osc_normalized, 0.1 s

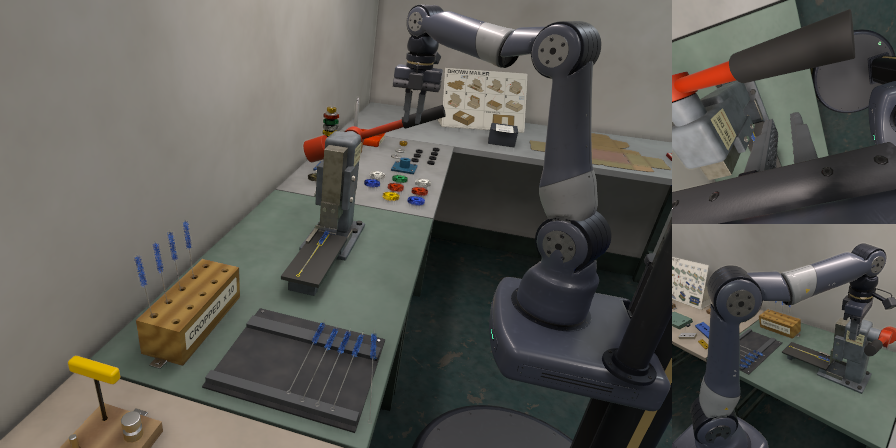R 435 -255 348, 0 0 -100, -100 3 0, 18. Base. Camera 330 963 660, 20 -87 -46, -96 -26 6

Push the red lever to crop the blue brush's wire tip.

[-0.023, -0.112, 0.061, 0.000, 0.000, 0.000, 0.68, 0.000, 0.000, 0.000]
